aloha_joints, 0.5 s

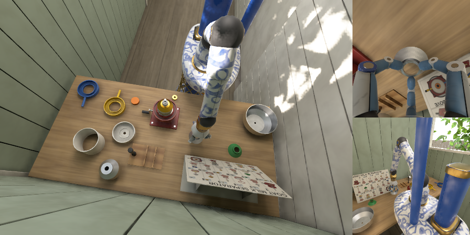R joints 3 43 6 119 -13 19 -9, 455 20 72, 0 0 -100, 92 40 0, 37, tips 0 -27 132, 23 13 132, -22 13 132. Torso joints 574. Base. Camera 735 -108 942, -39 0 -92, -16 99 6
[0.049, 0.745, 0.112, 2.068, -0.222, 0.335, -0.163, 0.26, 0.000, -0.027, 0.132, 0.023, 0.013, 0.132, -0.022, 0.013, 0.132, 0.574, 0.000, 0.000, 0.000]

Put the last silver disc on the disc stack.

[0.320, 0.421, 0.215, 2.203, -0.167, 0.538, -0.385, 0.15, 0.000, -0.021, 0.129, 0.015, 0.008, 0.127, -0.014, 0.008, 0.128, 0.574, 0.000, 0.000, 0.000]
